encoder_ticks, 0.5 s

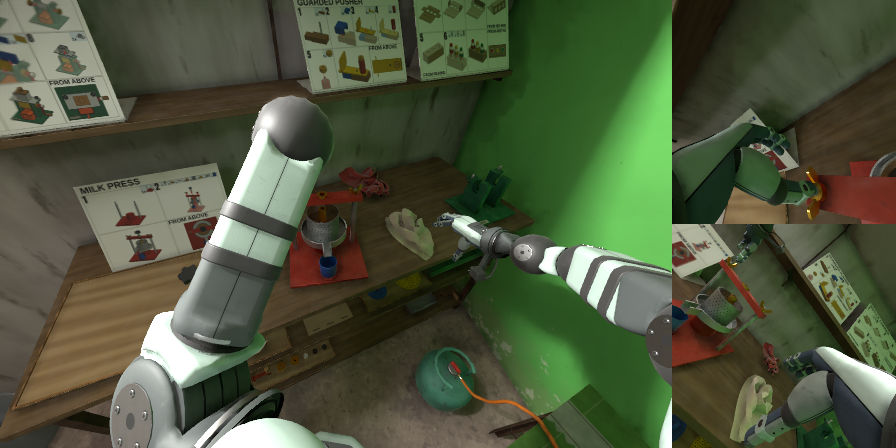R joints 121 -13 1 69 -44 3 -24, 625 83 246, 21 36 -91, 47 78 41, 81, tips 13 -10 103, 18 89 104, 3 90 105, -11 90 102. L joints 133 3 -45 83 0 -34 56, 506 553 288, 1 -1 -100, -9 -100 1, 51, tips 18 -8 105, 20 -71 105, 6 -72 105, -8 -34 55. Torso joints 817. Base. Head 37 44. Camera 121 52 705, 57 44 -69, 61 -80 0
3425,1896,2057,2837,1547,2087,1776,81,13,-10,103,18,89,104,3,90,105,-11,90,102,3556,2087,1539,2992,2044,1659,2689,51,18,-8,105,20,-71,105,6,-72,105,-8,-34,55,817,0,0,2048,2472,2543

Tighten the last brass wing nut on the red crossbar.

3425,1895,2058,2835,1548,2087,1777,81,13,-10,103,18,89,104,3,90,105,-11,90,102,3582,2041,1556,3064,2054,1679,2704,52,13,-7,105,20,-71,105,6,-72,105,-8,-34,55,817,0,0,2048,2472,2543
